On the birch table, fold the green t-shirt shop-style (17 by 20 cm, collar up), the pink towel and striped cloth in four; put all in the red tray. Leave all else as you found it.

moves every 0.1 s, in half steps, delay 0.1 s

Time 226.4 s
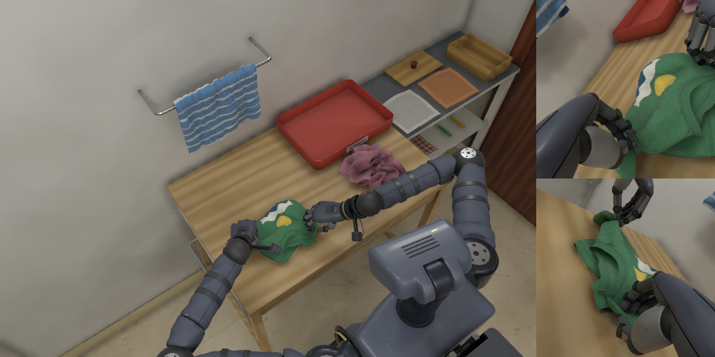C555 R516811421479598504404479518007t517546617i521565623m504572624r487577622l472579609e624759445 L464798405501599512499512401000t517455622i522443626m505447625r487451622l472449609e431748302

R500500500t498471508i500513503m500504502r500499500l500499500
Rt499490501i500502500
hold
Rt500495500
R500504500t500502500i500498500m500499500r500494500l500494500
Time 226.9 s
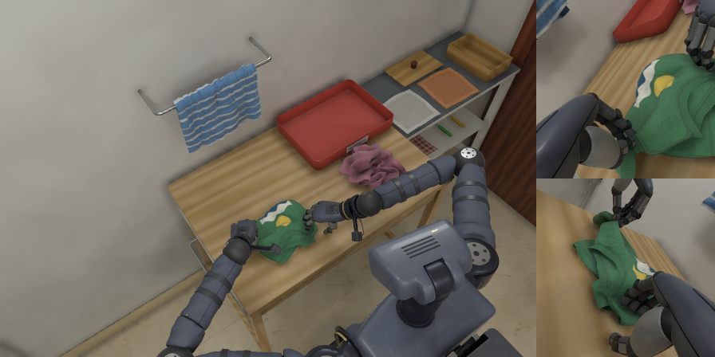C555 R516811421479598504404479518040t515521624i521576625m504576626r487576622l472578609e624759445 L465798405501599512499512401000t517455622i522443626m505447625r487451622l472449609e431748302

Rt501512498i500494499m500497499
Rt502523495i500488498m500494498
Rt503530490i500484496m500491497r500498500
Rt499490502i500502501m500500501r500502500l500502500
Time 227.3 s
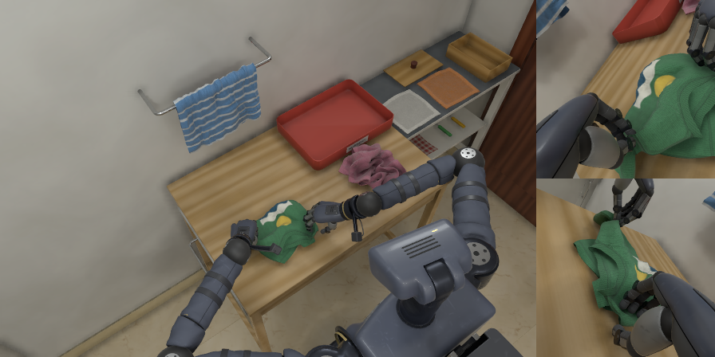C555 R516811421479598504404479518011t517541620i521565623m504570624r487570622l472572609e624759445 L465798405501599512499512401000t517455622i522443626m505447625r487451622l472449609e431748302

Rt498483505i500505502m500500502r500499500l501500500
R500500500t498480506r500499500
Rt499496501i500498500m500496500r500496500l500496500
R498502501t500503500i500498500m500499500r500494500l500494500
Rt501513497i500493499m500497499l500494500
